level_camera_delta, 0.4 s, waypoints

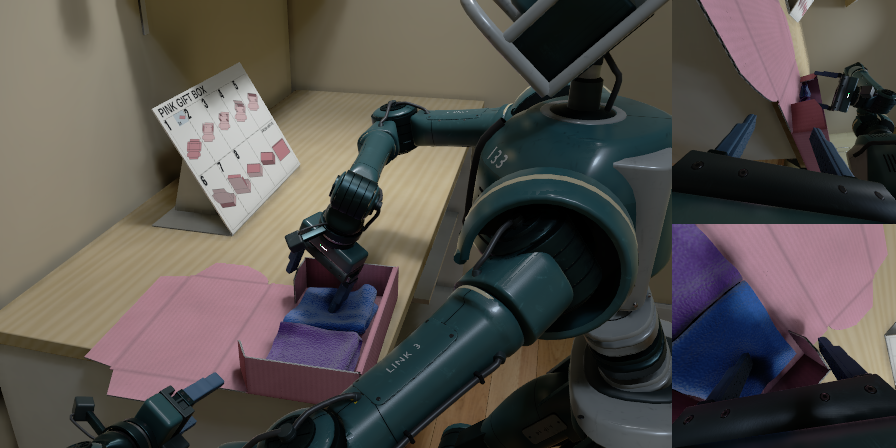R -50 595 982, -33 91 26, -70 -42 58, 92. L -202 627 730, 43 25 87, 55 -84 -4, 75. Base. Camera 1441, -1 44 90, 100 2 0

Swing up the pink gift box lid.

R501508499501500501502 L511506532506499504504
